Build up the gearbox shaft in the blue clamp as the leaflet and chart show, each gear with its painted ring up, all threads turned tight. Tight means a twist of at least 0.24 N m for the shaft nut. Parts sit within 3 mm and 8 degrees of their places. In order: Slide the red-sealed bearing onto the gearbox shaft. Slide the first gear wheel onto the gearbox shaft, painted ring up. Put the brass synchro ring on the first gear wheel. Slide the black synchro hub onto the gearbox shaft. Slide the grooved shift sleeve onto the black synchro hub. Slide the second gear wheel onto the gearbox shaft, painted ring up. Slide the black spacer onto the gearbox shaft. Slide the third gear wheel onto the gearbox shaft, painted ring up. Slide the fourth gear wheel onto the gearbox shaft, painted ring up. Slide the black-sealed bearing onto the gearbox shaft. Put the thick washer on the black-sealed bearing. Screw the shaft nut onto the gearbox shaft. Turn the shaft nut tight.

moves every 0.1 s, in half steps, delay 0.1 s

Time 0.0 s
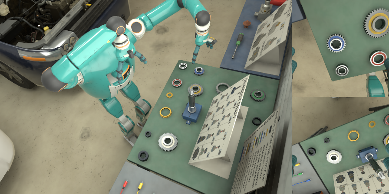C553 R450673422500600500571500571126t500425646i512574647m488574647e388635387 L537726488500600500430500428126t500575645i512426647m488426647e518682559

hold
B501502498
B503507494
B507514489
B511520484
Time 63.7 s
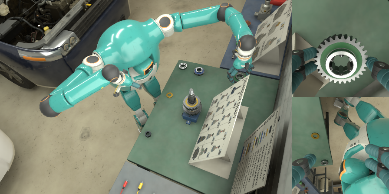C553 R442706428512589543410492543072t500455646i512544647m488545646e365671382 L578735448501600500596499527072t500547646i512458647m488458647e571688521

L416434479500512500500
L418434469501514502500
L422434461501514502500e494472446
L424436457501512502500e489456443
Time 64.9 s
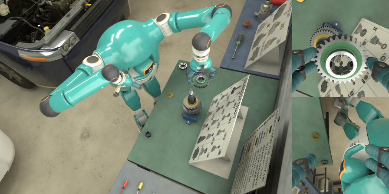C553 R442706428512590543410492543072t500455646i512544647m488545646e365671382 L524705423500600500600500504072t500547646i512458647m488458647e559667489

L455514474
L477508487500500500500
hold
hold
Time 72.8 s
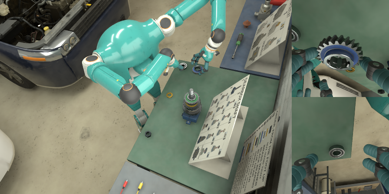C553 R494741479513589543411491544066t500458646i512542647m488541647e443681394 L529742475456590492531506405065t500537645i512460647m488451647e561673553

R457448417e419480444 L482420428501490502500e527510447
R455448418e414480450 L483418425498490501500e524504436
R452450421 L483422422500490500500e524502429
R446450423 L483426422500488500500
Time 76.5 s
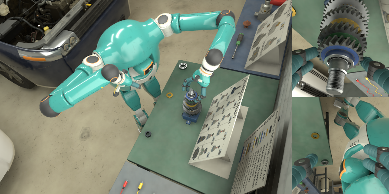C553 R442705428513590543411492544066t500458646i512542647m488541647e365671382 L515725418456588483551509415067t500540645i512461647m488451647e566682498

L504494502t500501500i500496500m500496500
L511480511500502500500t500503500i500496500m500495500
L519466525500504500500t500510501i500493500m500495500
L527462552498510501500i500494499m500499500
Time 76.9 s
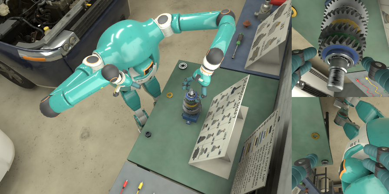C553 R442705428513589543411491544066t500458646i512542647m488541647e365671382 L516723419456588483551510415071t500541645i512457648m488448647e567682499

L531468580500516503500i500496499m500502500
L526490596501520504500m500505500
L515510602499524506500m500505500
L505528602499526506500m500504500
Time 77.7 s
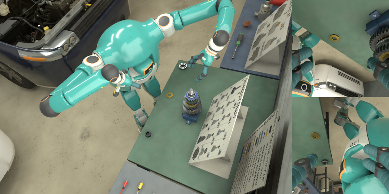C553 R442705428513589543411492544066t500458646i512542647m488541647e365671382 L522727458447585498519510402082t500550646i512451647m488451647e568680534

L487560588500530507500
L487560588502528506500
L488560587501528504500
L490560589501528504500
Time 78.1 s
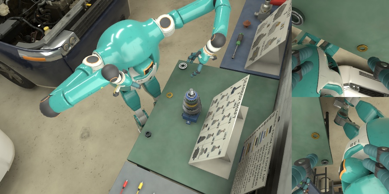C553 R442705428513589543411492544066t500458646i512542647m488541647e365671382 L520738475444583509500511401081t500550646i512451647m488451647e566679543

L491558590502526506500
L490556589501522504500
L490552586501520504500
L492542569501516502500
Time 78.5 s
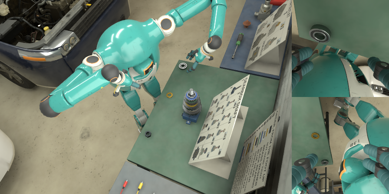C553 R442705428513589543411491544066t500458646i512542647m488541647e365671382 L519751495444580520481511402081t500550646i512451647m488451647e562676552

L494532548501510502500
L495518524
hold
hold
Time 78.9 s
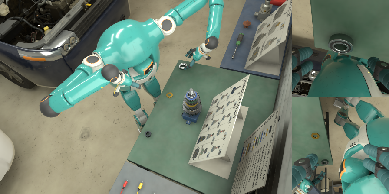C553 R442705428513589543411492544066t500458646i512542647m488541647e365671382 L517759506444579525473511404081t500550646i512451647m488451647e560674555

hold
L486516505t500496500i500505500m500505500
L472534509
L469540509m500505500
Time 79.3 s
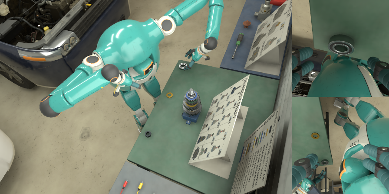C553 R442705428513590543411492544066t500458646i512542647m488541647e365671382 L515762507444579525473511404076t500547646i512454647m488454647e561676554

L473536508t500498500i500504500m500504500
L480526507t500498500
L488516507t500503500i500501500m500501500
L495508504t500495500i500505500m500506500
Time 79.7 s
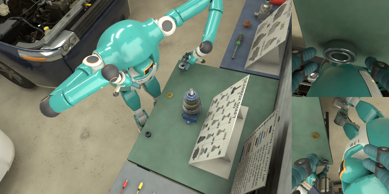C553 R442705428513590543411492544066t500458646i512542647m488541647e365671382 L510768509444579525473511404071t500546646i512458647m488458647e563680553

Lt500497500i500501500m500501500
Lt500493500i500505500m500505500
Lt500499500i500499500m500498500
Li500509500
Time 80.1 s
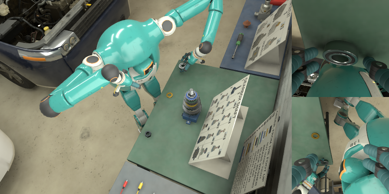C553 R442705428513590543411492544066t500458646i512542647m488541647e365671382 L510768509444579525473511404064t500542646i512460647m488461647e563680553

Lt500489500i500513501
Lt500480498i500513500
Lt500480498i500513500
Lt500491499i500514499
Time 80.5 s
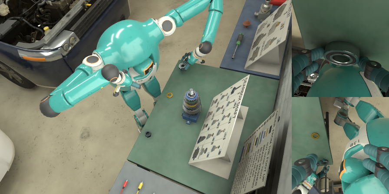C553 R442705428513590543411491544066t500458646i512542647m488541647e365671382 L510768509445579525473511404051t500532646i512469648m488459647e563680553

Lt500493499i500516498
hold
Lt500493498
Lt500492497
Lt500491496
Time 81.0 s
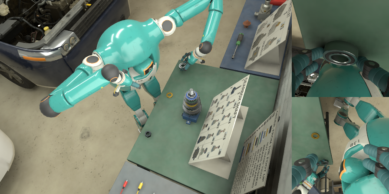C553 R442705428513590543411491544066t500458646i512542647m488541647e365671382 L510768509445579525473512404051t500532646i512469649m488459647e563680553

Lt500490496
hold
hold
L502484486
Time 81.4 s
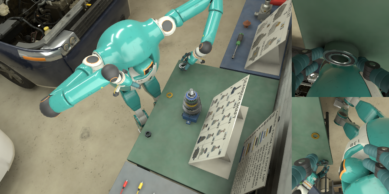C553 R442705428513590543411492544066t500458646i512542647m488541647e365671382 L510768509445579525473512404050t500531644i512469649m488459647e563680553

L504466469
L508446448
L511434431502498499500e513502465
L512428423e517504457
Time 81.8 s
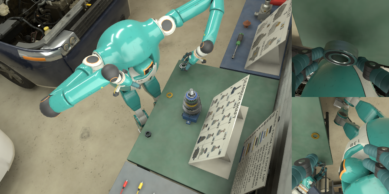C553 R442705428513590543411492544066t500458646i512542647m488541647e365671382 L511758499445580525473512404050t500531644i512468649m488459647e564680549

L510428421500496500500
L509430423
L509430420500494500500
L509428420500494500500
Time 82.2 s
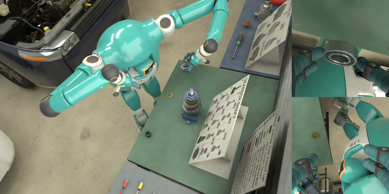C553 R442705428512590543411491544066t500458646i512542647m488541647e365671382 L513742481445580523476512404050t500531644i512468649m488459647e568682538

L508428421501494502500
L506430420500494503500
L506430420498494501500
L506430420500494500500
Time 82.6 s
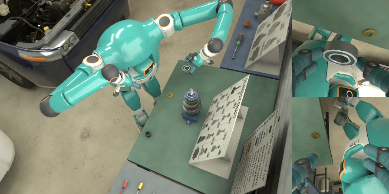C553 R442705428512590543411491544066t500458646i512542647m488541647e365671382 L514729466443579521480512403050t500531644i512468649m488459647e570683527

L504430419500494500500
L504434416500494500500e493484422
L503436415499494498500
L503440412499494498500
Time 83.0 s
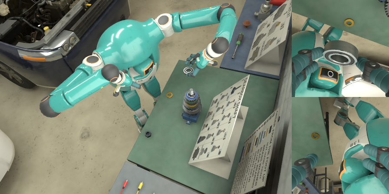C553 R442705428512590543411491544066t500458646i512542647m488541647e365671382 L515714448442579519484512402050t500531644i512468649m488459647e569682511

L502450408500494500500
L503470402500494500500
L506488402
L506506422
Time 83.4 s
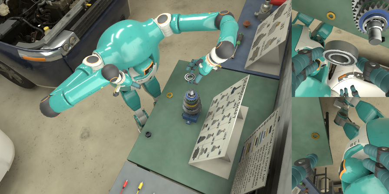C553 R442705428512590543411491544066t500458646i512542647m488541647e365671382 L515705426442579517488512401050t500531644i512468649m488459647e562679487

L504514446497498500500
L502512473
hold
L502502499500498500500
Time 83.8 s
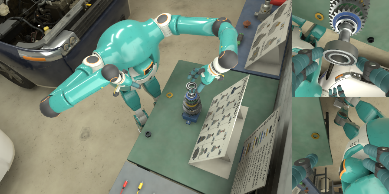C553 R442705428512590543411491544066t500458646i512542647m488541647e365671382 L515707418441579516489512401050t500531644i512468649m488459647e559680481

hold
L500500500
L500502500
L499516498507500502500
L498532497512500503500
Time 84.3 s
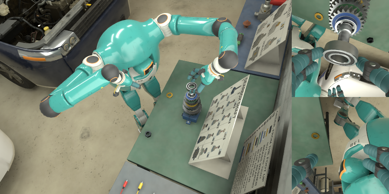C553 R442705428513590543411492544066t500458646i512542647m488541647e365671382 L515707418441579515490512401050t500531644i512468649m488459647e559680481

L498540497
L499538498503500500500
L500532500
L500526500
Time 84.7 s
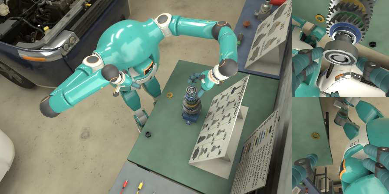C553 R442705427513589543411491544066t500458646i512542647m488541647e365671382 L515715418440578520490517402050t500531644i512468649m488459647e558684479

L500520500
L500516500
hold
hold
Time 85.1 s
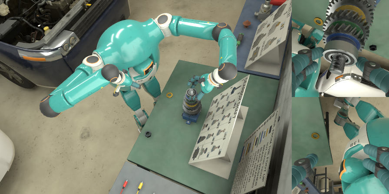C553 R442705428513590543411492544066t500458646i512542647m488541647e365671382 L515720418440577520489517402050t500531644i512468649m488459647e559687479

hold
L501502502t500500501i500515497
Lt500506504i500507500m500495501
Lt500516505i500489503m500485502
Lt500533502i500472501m500476501
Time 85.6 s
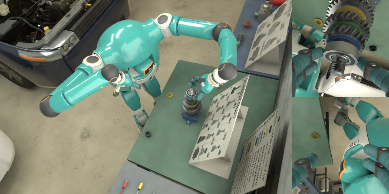C553 R442705428513590543411492544066t500458646i512542647m488541647e365671382 L515720418440578520489517402053t500533646i512469649m488458647e559687480

Lt500535499i500458497m500476500
L499500498i500466495
Lt500513497m500489498
Lt500508497
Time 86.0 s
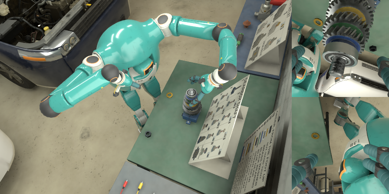C553 R442705428513589543411491544066t500458646i512542647m488541647e365671382 L515720418440578520490517402123t500570647i512430648m488431648e559687479

hold
Lt500503499
R500502497t500504500i500496500m500496500 L498496501t500495500i500504500m500504500
R503516488498506501500t500505500i500495500m500495500e495498504 L494482502t500487501i500512500m500512500
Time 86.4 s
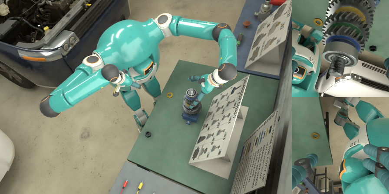C553 R442705428513590543411491544066t500458646i512542647m488541647e365671382 L515720418440578520490517402126t500576645i512427647m488427647e559687479

R505534476494512502500m500495500 L484464505499498498500t500487500
R509550466490518503500t500505500i500495500m500495500 L462456516497494492500t500490499i500511499m500510499
R510560457488524504500t500505500i500495500m500495500 L442458532496490485500t500493499i500510499m500510499
R512560456486528505500i500495500 L432488547495486481500t500494500i500511500m500511500
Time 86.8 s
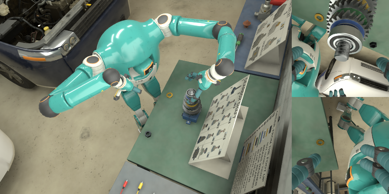C553 R443712423514591538415492551057t500463646i512537647m488537647e363672383 L511714419442579518492516402106t500562646i512439647m488439647e559684481

R510558457485530507500t500507499i500495499m500495499 L433520557496484478500t500495500i500512500m500512500
R512556460483530508500t500501500i500498500m500498500 L444544558495484476500t500494500i500513498m500512498
R511552461484530509500 L453558554496482475500t500493500i500511495m500511495
R512552463486530508500e512508493 L462566549498482474500t500492500i500506497m500506498
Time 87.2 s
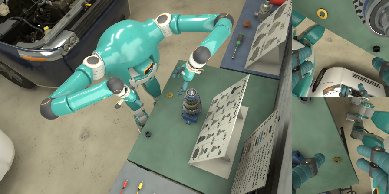C553 R445725413516595525428494569046t500469645i512532646m488532646e363675382 L497716430454589509505512401086t500555645i512453646m488452646e562679489

R510552464487528510500e516508491 L468568547498482474500t500491499i500503497m500503497
R509550463487528510500e523508490 L471572545498482474500t500491496
R511552461489530511500 L474576542501482474500t500500501i500503499m500504498
R512554460489530511500 L477578543502482473500t500490501i500508499m500509499e486498468
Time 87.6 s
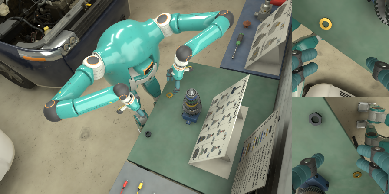C553 R447736405513598513445496583048t500467646i512532647m488532647e367678380 L491731441472596501521507403069t500545644i512460642m488459642e563678490

R511556459490528513500 L479582541502482473500t500497500i500501500m500501500
R513560455490528513500 L483588541503484475500t500488497i500505499m500505499
R513564455491526512500 L486588538504486479500t500486496i500507499m500507499
R512552460492520509500 L490570530502488483500t500488498i500507499m500507499
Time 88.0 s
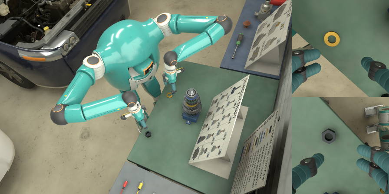C553 R449748395505600504465498594048t500467646i512532647m488532647e374682377 L487750449491600499534503406058t500539644i512464642m488464642e559680482

R508540471495514506500 L496548521501492489500t500507498i500494501m500493501
R505520486497508502500 L499524511
Lt500512499i500491501m500491501
R500500500500500500500 L500502500
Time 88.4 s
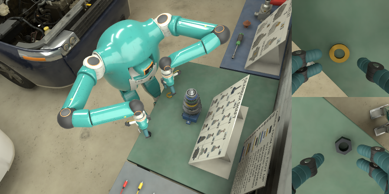C553 R451757389500600500476500597048t500467646i512532647m488532647e378687376 L486761454500600500540500408056t500536641i512464642m488463642e556686475

hold
L500500500
L500502500t500498497i500503494m500504494
L497516500t500495493i500504493m500504493
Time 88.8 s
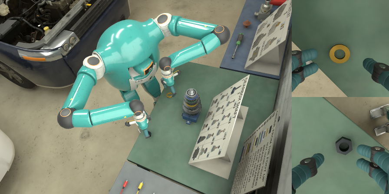C553 R451757389500600500476500597048t500467646i512532647m488532647e378687376 L486761454500600500540500408064t500541641i512460642m488460642e556687475

L493530498500498500500i500504493m500504493
L492538496i500504493m500504493e491522484
L495540496t500499498i500504495
L496532498t500499499
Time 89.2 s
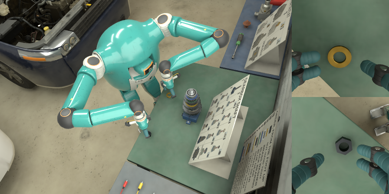C553 R451757389500600500476500597048t500467646i512532647m488532647e378687376 L484769454500600500541500409052t500536634i512467632m488467632e555692473

L500524500499500498500t500498498i500501499
L500518500t500497496
L500514500t500498501i500502499m500502499
L500508500t500501501i500499500m500500499
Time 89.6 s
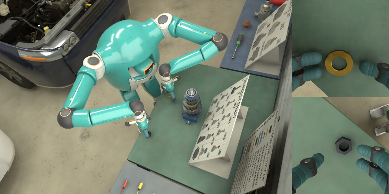C553 R451757389500600500476500597048t500467646i512532647m488532647e378687376 L484773453500600500541500409048t500533630i512468631m488468631e554695472

Lt500500501i500501500m500501500
Lt500501498i500499500m500499500
Lt500500499
Lt500497499i500504500m500504500
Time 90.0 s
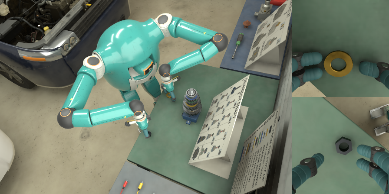C553 R451757389500600500476500597048t500467646i512532647m488532647e378687376 L484773453500600499541499409048t500533630i512469631m488468630e554695472

Lt500488500i500511500m500512500
hold
Lt500495500i500505500m500505500
Lt500503500i500499500
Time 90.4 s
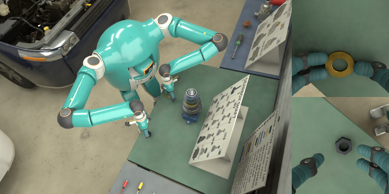C553 R451757389500600500476500597048t500467646i512532647m488532647e378687376 L484773453500600500541500409033t500526630i512476631m488476631e554695472

Lt500501499i500501499m500502499
Lt500499499i500502499
hold
Lt500497499i500503499m500503499
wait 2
L502478496
L503454490
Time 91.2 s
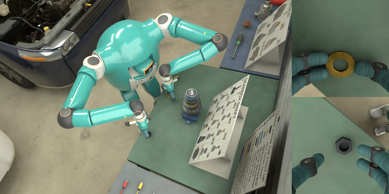C553 R451757389500600500476500597048t500467646i512532647m488532647e378687376 L484773454500600500541500409033t500526629i512477630m488477630e554695472

L506430478t500497499i500503499m500503499
L510414467t500496499i500504499m500504499
L513408457t500495499
L515410453i500505499m500505499e494436509
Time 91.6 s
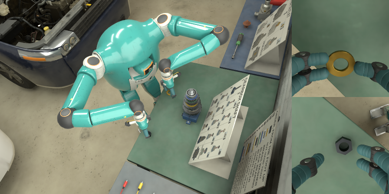C553 R451757389500600500476500597048t500467646i512532647m488532647e378687376 L486757448500600500541500409032t500526629i512477630m488477630e555686474

L517412449t500494498
L518412448
L521412446
L523414445
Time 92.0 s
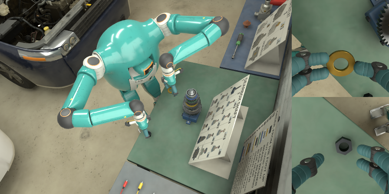C553 R451757389500600500476500597048t500467646i512532647m488532647e378687376 L489738437500600500541500409032t500526630i512478631m488477631e554674476

L527416444
L533420444
L543424447
L554432451
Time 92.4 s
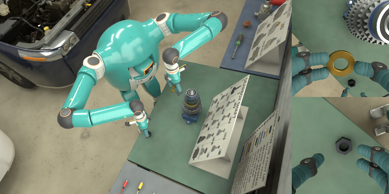C553 R451757389500600500476500597048t500467646i512532647m488532647e378687376 L496719425500600500541500409032t500526630i512478631m488477631e551667476

L569454462
L577476476
L568498491
L550510500
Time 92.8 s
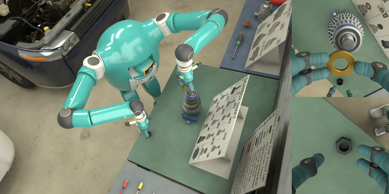C553 R451757389500600500476500597048t500467646i512532647m488532647e378687376 L512711418500600501541501409032t500526630i512478631m488477631e553665479

L527512502
hold
hold
hold
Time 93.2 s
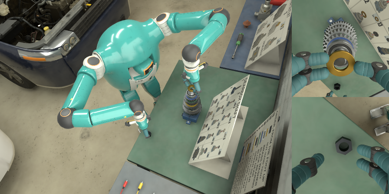C553 R451757389500600500476500597048t500467646i512532647m488532647e378687376 L515713418500600500541500409032t500526630i512478631m488477631e555667481

hold
R500504500500498500500
R500522503500490500500 L496506501496500498500
R498540507500482500500 L494514502494500495500
R499546506500484500500 L497518502
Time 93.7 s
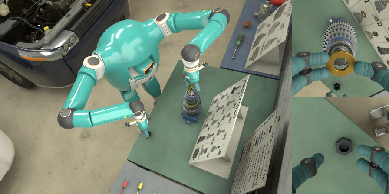C553 R450760389500600500471500596048t500467646i512532647m488532647e379689376 L515714418501600498541498409032t500526630i512478631m488477631e555667481

R501544504500488500500 L500520500
R500534503 L502524499
R500522503 L500524500
R500510500 L498520501
